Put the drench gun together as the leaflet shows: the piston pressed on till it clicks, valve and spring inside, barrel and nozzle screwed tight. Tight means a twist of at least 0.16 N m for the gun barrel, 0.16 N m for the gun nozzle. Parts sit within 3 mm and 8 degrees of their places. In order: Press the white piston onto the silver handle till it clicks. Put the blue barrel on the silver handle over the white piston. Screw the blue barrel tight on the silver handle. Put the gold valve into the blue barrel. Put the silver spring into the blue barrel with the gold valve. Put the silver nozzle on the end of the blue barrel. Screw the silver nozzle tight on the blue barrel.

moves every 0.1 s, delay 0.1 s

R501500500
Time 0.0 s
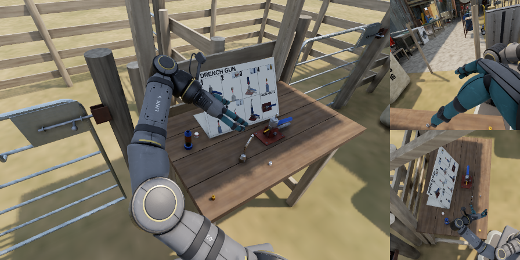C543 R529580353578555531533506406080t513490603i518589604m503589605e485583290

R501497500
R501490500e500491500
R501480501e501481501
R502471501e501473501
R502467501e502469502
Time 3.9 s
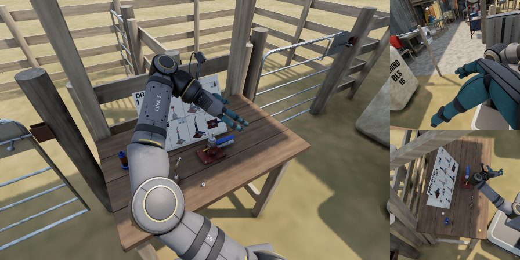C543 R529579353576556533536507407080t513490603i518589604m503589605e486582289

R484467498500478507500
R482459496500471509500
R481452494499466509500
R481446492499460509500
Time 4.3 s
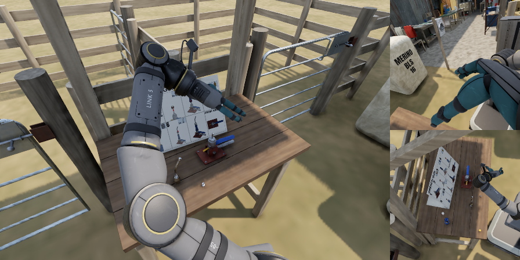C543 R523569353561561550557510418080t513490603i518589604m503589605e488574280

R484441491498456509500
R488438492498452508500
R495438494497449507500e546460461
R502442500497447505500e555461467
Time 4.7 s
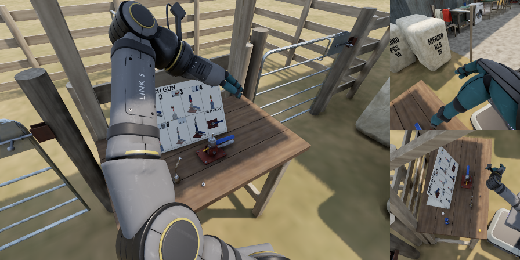C543 R516550351525567570587516454080t513490603i518589604m503589605e497562266

R508449507497446504500e563464476
R513459519497445501500e568469489
R514471531497445499500e569475503
R512487546497445496500e568481519
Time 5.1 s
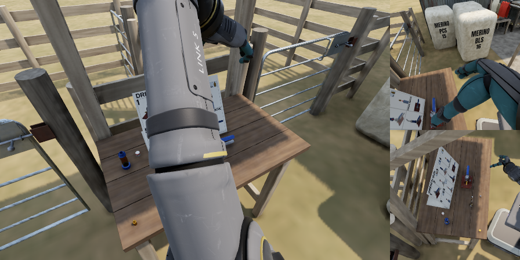C543 R516534353479570569598519510080t513490603i518589604m503590605e518551261

R504504559497447494500e562488533
R493523570497448491500e552496546
R477542577498449488500e539504557
R460560579498450485500e524512563
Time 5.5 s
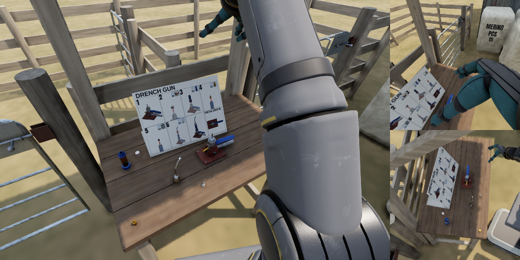C543 R516535370450575544577514562080t513490603i518589604m503590605e536548274

R443576576499451482500e509519566
R427588568500453480500e494524566
R414598556501454478500e482529562
R406604542502455477500e471533555
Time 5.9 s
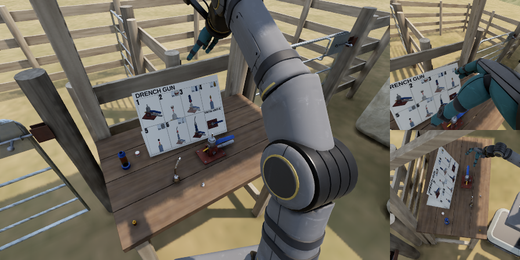C543 R494563394452587512530504595080t513490603i518589604m503590605e537555296

R403606526503457477500e463535547
R405605512504459478500e458536537
R409600499505461479500e457535528
R418593490506464480500e457534520
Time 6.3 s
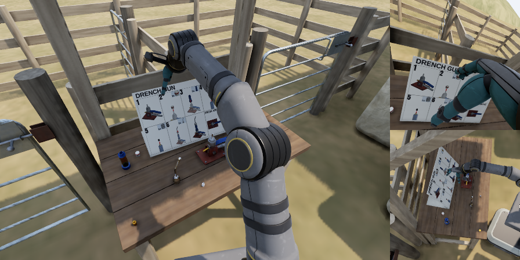C543 R468593399471596498489499599080t513490603i518589604m503590605e524567309

R427583484506468482500e460531513
R439572481506472484500e464528507
R451559480505477487500
R463546482504482490500
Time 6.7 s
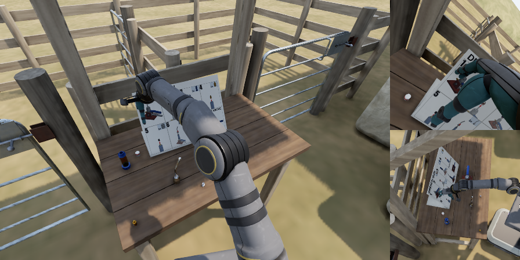C543 R446620395492600497455499589080t513490603i518589604m503590605e512577313

R475531487503487494500
R486518492
hold
R499502499500499500500
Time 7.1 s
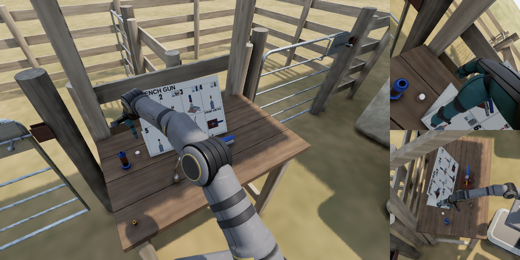C543 R438631391500600500442500582080t513490603i518589604m503590605e508580313

hold
hold
R501499500500500500500
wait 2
R502498500
R503498500
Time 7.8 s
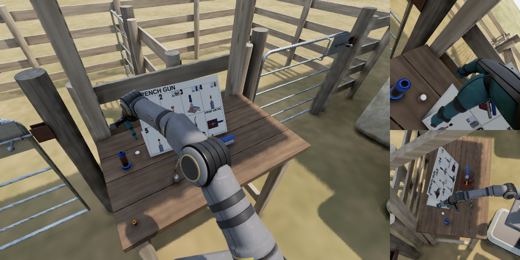C543 R437631390500600500442500581080t513490603i518589604m503590605e508580313

hold
hold
hold
R499507503t500502501i500498501m500497500
R497515506t500508501i500492501m500492500
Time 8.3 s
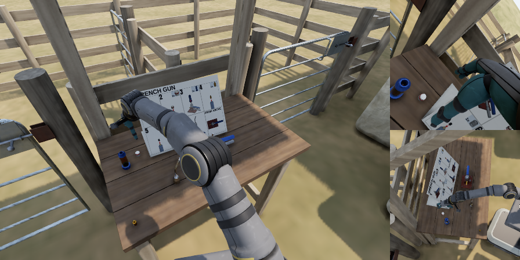C543 R438631390500600500442500581080t513490603i518589604m503589605e508580313

R495527509t500511501i500489501m500488500
R494535511t500512500i500488500m500488500
R494545512t500512500i500489500m500488500
R495552511t500512500i500489500m500488500
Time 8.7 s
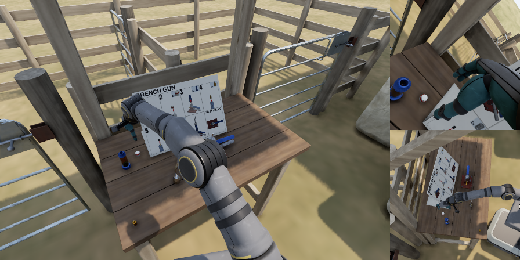C543 R436639393500600500442500581062t513502604i518576605m503577605e506587316

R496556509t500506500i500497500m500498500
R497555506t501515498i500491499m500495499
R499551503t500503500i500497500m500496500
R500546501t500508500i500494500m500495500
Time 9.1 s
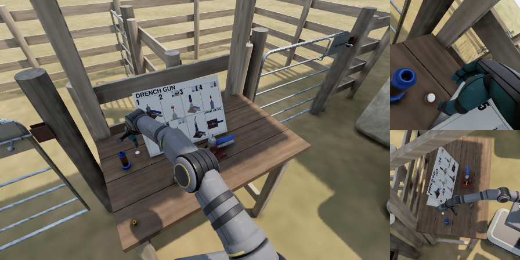C543 R434656396500600499442500581041t513515604i518567605m504569605e503598318

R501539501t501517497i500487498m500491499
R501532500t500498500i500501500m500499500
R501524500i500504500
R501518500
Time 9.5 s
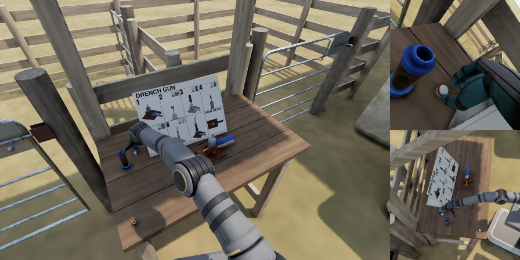C543 R434669396500600500442500581027t513522603i518560605m504563605e502604319

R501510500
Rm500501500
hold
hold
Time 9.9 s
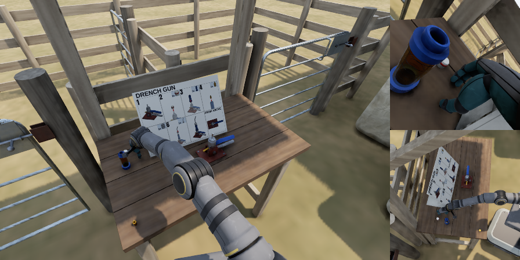C543 R434673396500600500442500581039t513514604i518566605m503565605e502605319

hold
R499498501499502502500
R497497501498505504500
R495496501496508507500
R494496501495510508500
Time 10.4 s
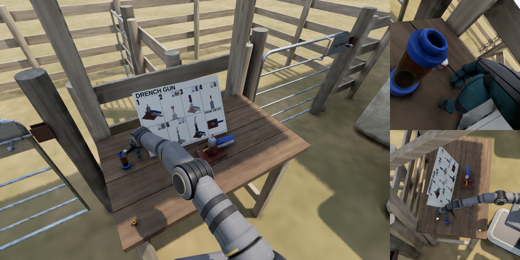C543 R433672396497600498445500584039t513514604i518566605m503566605e501606319

R493497502494512510500
R492497502494513512500
R491497503494513513500
R491497503494514514500
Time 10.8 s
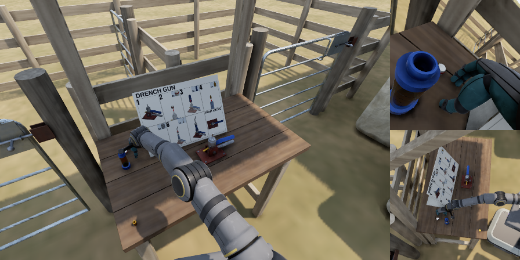C543 R430671396484598493457500590039t513514604i518566605m503566605e501608319

R491498503495514514500
R490498503495514514500
R490499503496513514500
R490499504496513515500
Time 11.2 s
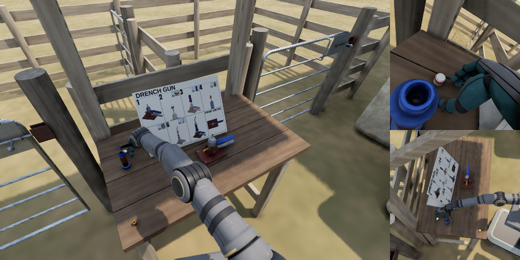C543 R426671397469594491471500596039t513514604i518566605m503566605e500609319

R491500503497512515500
R492502503497512516500
R493503502498511516500
R494504501498510516500
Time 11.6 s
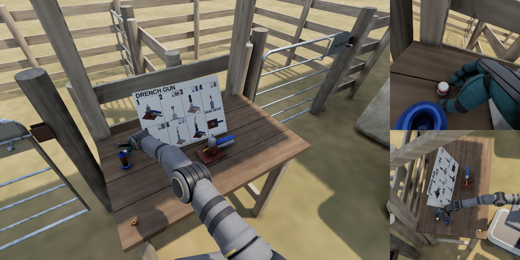C543 R423671398452587493484500599039t513514604i518566605m503566605e500609319

R495504500498508514500
R496504499499506513500
R498504499499504510500
R499503499500503508500
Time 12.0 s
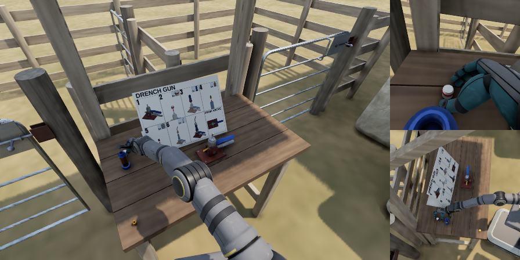C543 R420672398439579495492500600039t513514604i518566605m503566605e501608319

hold
hold
hold
hold
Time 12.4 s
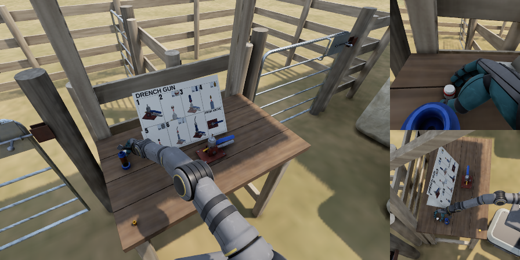C543 R420673398436577496494499600039t513514604i518566605m504566605e502608319

R500500500499500500500t500503500i500497500m500498500
R500500500499501500500t500505500i500495500m500496500
hold
R501500500500500500500t500504500i500496500m500496500
Rt500503500i500496500m500496500
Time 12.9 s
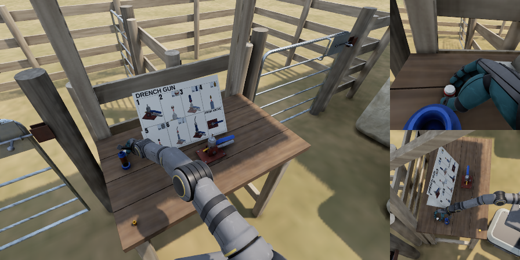C543 R420673398436577497494500600031t513518604i518561605m504563605e501608319

Rt500503500i500496500m500496500
Rt500503500i500496500m500496500
Rt499503500i500496500m500496500
Rt499503500i500496500m500496500
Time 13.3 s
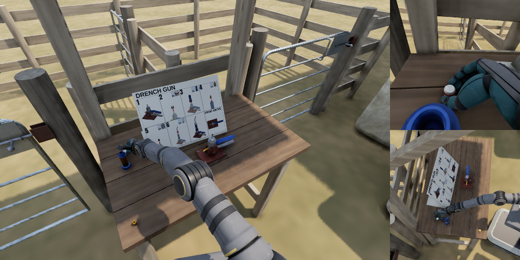C543 R420673398436577496494500600023t513521604i518556605m504558605e501608319

Rt500504500i500496500m499496500
Rt500504500i500496500m499496500
R500498500t500499500i500501500m500496500
R500490500i500501500m500496500
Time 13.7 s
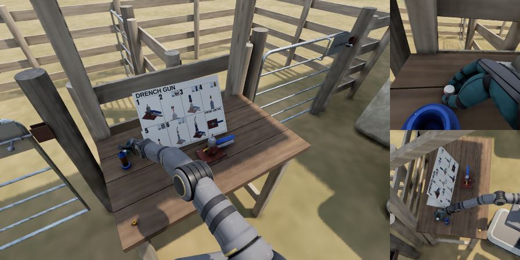C543 R420673398436577496494500600018t513523605i518554606m503554605e501608319

R499479500m500496501
R499463501m500496500
R501450500500499500500m500495500
R508441495500498500500m500494500
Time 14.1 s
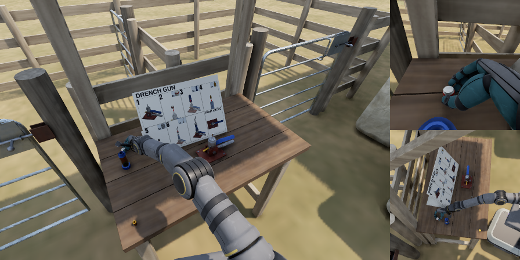C543 R420664398436577496494500600018t512521604i518555605m503550606e502602319

R518438490500497500500t500505499i500497499m500499499
R532442485499497500500t501509498i500495499
R545449481499497500500t501511498i500494499m500500499
R556460481499497500500i500495499m500497499
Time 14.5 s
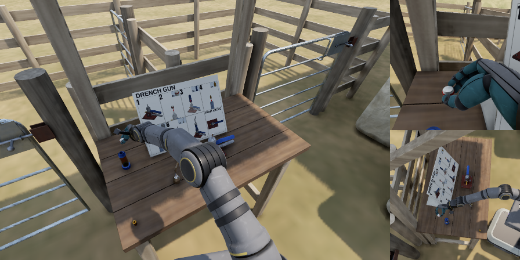C543 R427646395436577494491500600015t513524604i518553605m503550605e511584317

R563468482500496500500t500509498i499494498m500495498
R567476486500496500500t500510497i499493497
R570481490499496500500t500512496i499492497m501494497
R572486495499496500500
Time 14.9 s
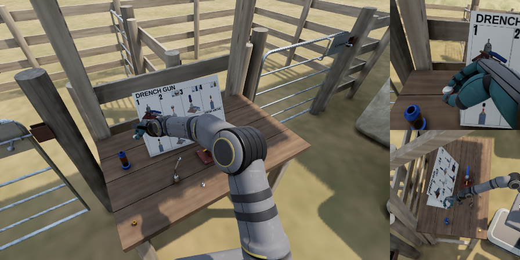C543 R447637390436577492488500599013t513525604i517552605m503549605e530571314

R573489499t501513496i500492497
R573491503500497500500i500492498m500494498
R573493507500497500500
R573494510
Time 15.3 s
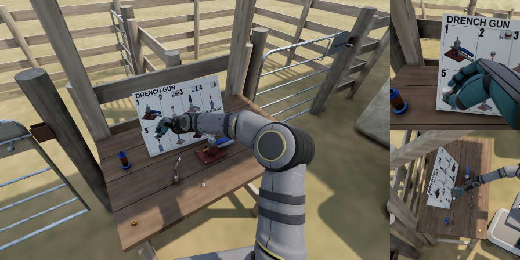C543 R470634390437577490485500599013t513525604i518551605m503549605e550569312

R573496513499497500500e557520493
R573497514
R572499515
R571500515500498501500
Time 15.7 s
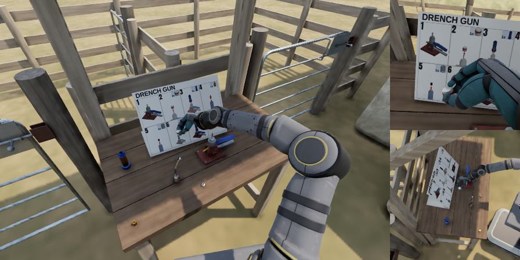C543 R493633394437577489483501598012t513525604i518551605m503549605e567575310

R569502514t500509498i500495498m501496498
R563503512
R555505509500499500500
R542508505m500496498
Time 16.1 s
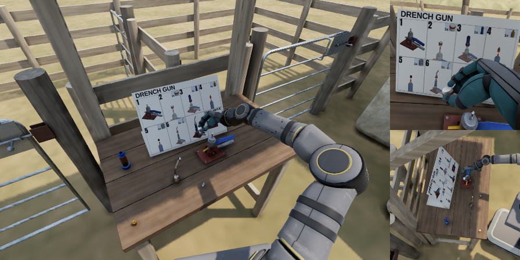C543 R513634399437577488481500598013t513524604i518551605m504549605e577582308

R530510502
R518508501
hold
hold
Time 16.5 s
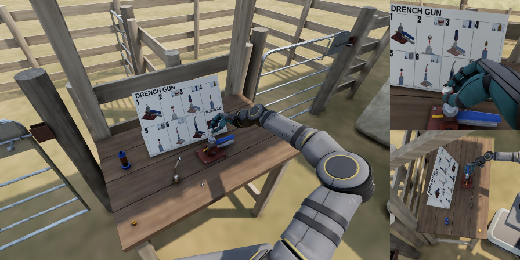C543 R521636399437577487481500598013t513524604i518551604m503549605e580585307

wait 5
R499500500
hold
hold
hold
R501501500501500506500
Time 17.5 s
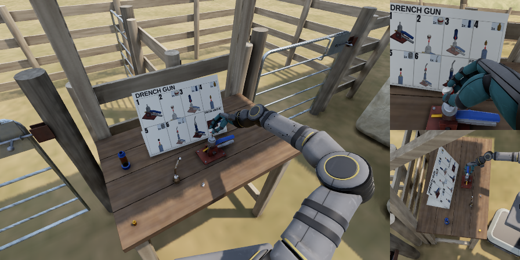C543 R521637399437577487481500598013t513524604i518551604m503549605e580585307

R503501500503500512500
R504502500504500517500
R505502500505500519500
R505502500506500519500
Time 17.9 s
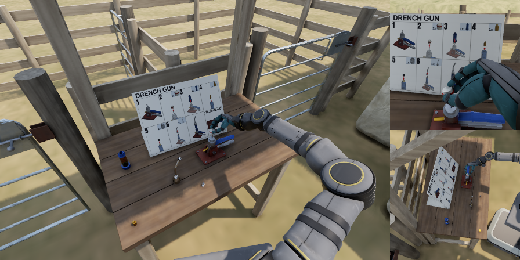C543 R521637399425565490481493598013t513524604i518551605m503549605e585593306

R504502500506500519500
R504501500506500519500
R504501500505500519500
R504501500504501514500
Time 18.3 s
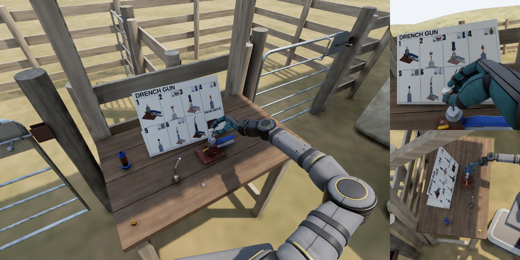C543 R522637399413549494484483597013t513524604i518551605m503549605e590607304

hold
hold
hold
hold
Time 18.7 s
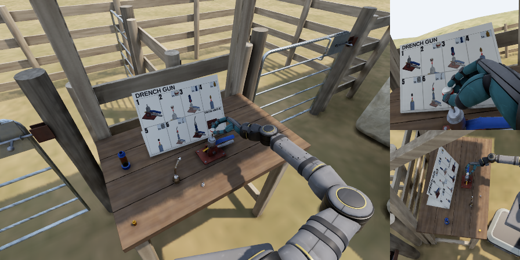C543 R523637399411545495485481597013t513524604i518551605m503549605e591611303

R499501500
R499502500500499499500
R499503500
R499503500
R500504500
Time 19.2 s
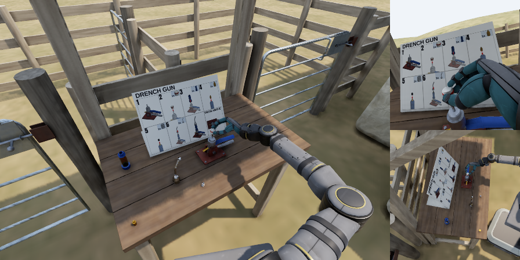C543 R523638399411546494484481597013t513524604i518551605m503549605e591612303

R500504500
R500505500
R500505500
R499505500
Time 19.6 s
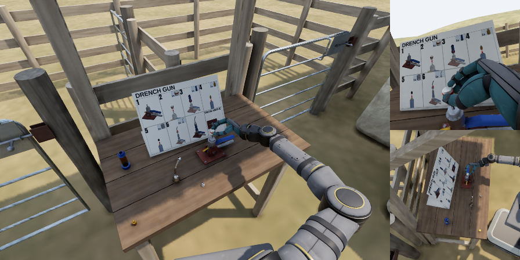C543 R523639399411546494484481597013t513525604i518551605m503549605e591612303

R499506500
R499505501t499509497
R500505500
R500505500t500510497i499495499
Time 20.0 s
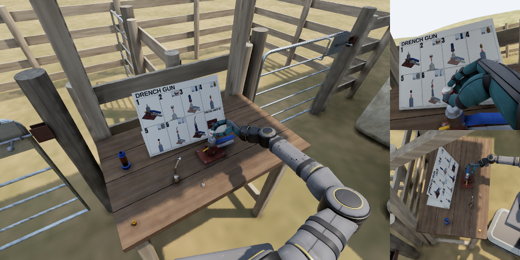C543 R523640400411546494484481597013t513525604i518551605m503549605e591613304

R499506500t500511497i499494498m500495498
R499505500t500512497i499492498m500494498
Rt499513496i499491497
R499501500i499490497m501494497
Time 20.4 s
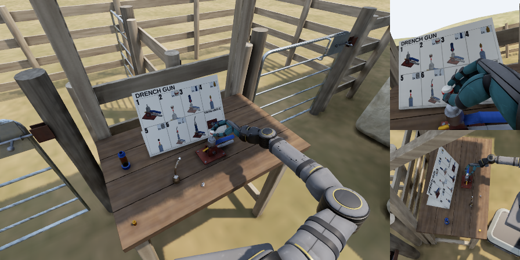C543 R523641400411545495485481597012t513526604i518553605m503549605e591614304

R499499500
R499497500
R499496500
hold
Rt500510497i499493498m500494498
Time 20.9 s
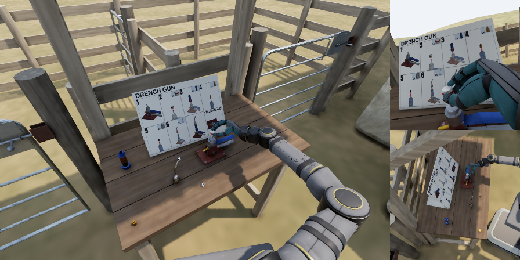C543 R523640399411546494484481597012t512525604i518551605m504549605e591613303

Rt500512496i499493497
R499498500i499492497m500494497
Rt501513496m501494497
hold
Rt500507499i500496499m501497499
R499498500499501500500t500501500i501500500m499500500
Rt500499500i500501500m500501500
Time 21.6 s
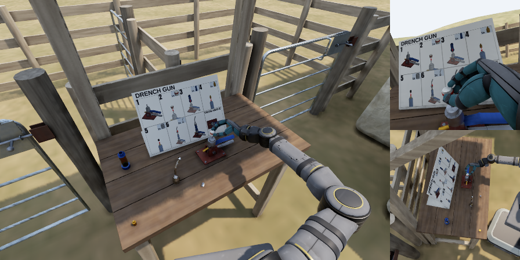C543 R523640399411546494484482597013t512524604i518551605m503549605e591613303

R499498500500500500500t500499500i500502500m500502500
Rt500499500i499503500m500503500
R500500500500500500500t500498500i500504500m500503500
R498497499t501491499i500509500m500510499
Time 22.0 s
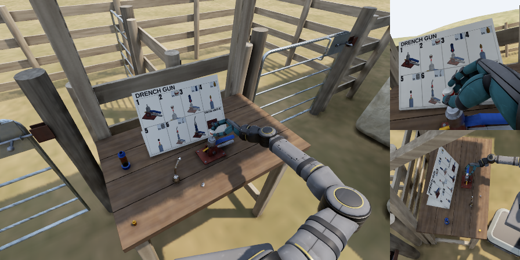C543 R523640400411546494485482597018t511522604i518554605m503552606e591613303

R494491497t501486500i500514501m500517500
R482487495500501499500t501485500i500516501m501515500
R466487491499503498500t501491500m501512500
R450490487498505497500
